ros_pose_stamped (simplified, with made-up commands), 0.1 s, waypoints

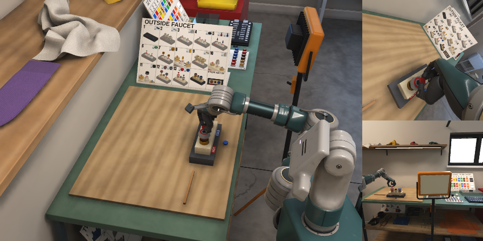R 182 -663 134, -2 0 -100, 18 -98 0, 7, tips 18 30 107, 18 61 109, 6 44 66, -10 42 59, -21 41 53. Base. Camera 440 607 1152, -11 -79 -60, -99 13 0
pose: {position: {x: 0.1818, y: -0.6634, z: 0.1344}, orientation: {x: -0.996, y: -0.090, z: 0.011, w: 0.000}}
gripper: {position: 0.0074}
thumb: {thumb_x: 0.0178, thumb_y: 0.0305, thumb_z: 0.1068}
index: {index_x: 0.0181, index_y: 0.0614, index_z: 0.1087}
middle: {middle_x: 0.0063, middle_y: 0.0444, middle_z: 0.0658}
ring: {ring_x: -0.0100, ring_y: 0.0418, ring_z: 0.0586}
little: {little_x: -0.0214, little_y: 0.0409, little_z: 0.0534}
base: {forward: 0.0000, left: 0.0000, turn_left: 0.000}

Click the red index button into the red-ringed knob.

pose: {position: {x: 0.1825, y: -0.6628, z: 0.1299}, orientation: {x: -0.995, y: -0.096, z: 0.010, w: -0.001}}
gripper: {position: 0.0000}
thumb: {thumb_x: 0.0177, thumb_y: 0.0345, thumb_z: 0.1047}
index: {index_x: 0.0190, index_y: 0.0553, index_z: 0.1054}
middle: {middle_x: 0.0063, middle_y: 0.0444, middle_z: 0.0628}
ring: {ring_x: -0.0101, ring_y: 0.0427, ring_z: 0.0574}
little: {little_x: -0.0213, little_y: 0.0416, little_z: 0.0517}
base: {forward: -0.0001, left: 0.0002, turn_left: 0.000}
